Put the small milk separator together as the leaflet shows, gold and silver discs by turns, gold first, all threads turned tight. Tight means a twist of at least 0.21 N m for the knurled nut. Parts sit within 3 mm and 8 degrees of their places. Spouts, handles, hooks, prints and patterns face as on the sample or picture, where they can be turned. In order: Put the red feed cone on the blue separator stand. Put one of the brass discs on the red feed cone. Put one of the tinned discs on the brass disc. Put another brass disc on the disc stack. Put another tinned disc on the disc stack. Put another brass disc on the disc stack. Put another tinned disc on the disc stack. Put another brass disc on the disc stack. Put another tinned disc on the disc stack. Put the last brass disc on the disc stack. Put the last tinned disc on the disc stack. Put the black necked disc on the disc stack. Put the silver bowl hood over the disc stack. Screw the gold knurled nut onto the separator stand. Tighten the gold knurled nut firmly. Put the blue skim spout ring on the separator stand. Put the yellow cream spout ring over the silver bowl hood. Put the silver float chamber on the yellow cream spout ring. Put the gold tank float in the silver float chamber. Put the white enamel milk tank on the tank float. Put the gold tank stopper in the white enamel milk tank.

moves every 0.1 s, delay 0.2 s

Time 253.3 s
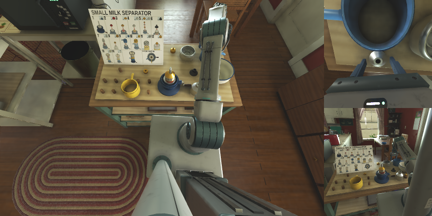C569 R581664431500600500401500485069e552579351 E503569

hold
hold
R500501500500500500483
hold
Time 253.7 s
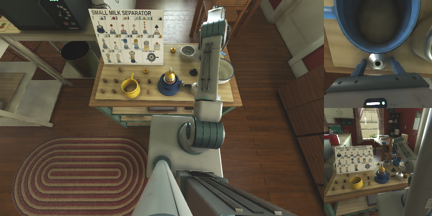C569 R581665431500600500401500485069e552580352 E503569

hold
hold
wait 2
R500484500
R500467500e496486496
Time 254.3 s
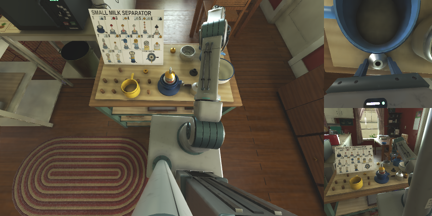C569 R581665431500600500401500485055e552580352 E503569

R499451499e495479493
R497446497
R496443495
R495443493
